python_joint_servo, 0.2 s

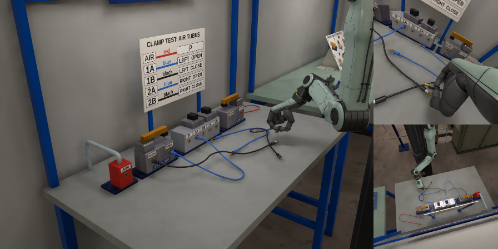R joints 85 -8 107 30 -80 -43, 230 -350 59, 6 15 -99, 77 -63 -5, 0, tips 21 41 128, 25 67 130, 8 54 76, -13 51 67. Torso joints 829. Base. Camera 509 1103 689, 9 -92 -38, -100 -8 -2
arm.servo_j([1.482, -0.141, 1.862, 0.518, -1.393, -0.751])
arm.gripper.move(0.000)
arm.move_thumb(0.021, 0.041, 0.128)
arm.move_index(0.025, 0.067, 0.130)
arm.move_middle(0.008, 0.054, 0.076)
arm.move_ring(-0.013, 0.051, 0.067)
torso.move(0.829)
base.move(0.000, 0.000, 0.000)

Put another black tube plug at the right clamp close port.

arm.servo_j([1.484, -0.130, 1.867, 0.456, -1.336, -0.607])
arm.move_thumb(0.024, 0.056, 0.121)
arm.move_index(0.028, 0.053, 0.122)
arm.move_middle(0.008, 0.053, 0.077)
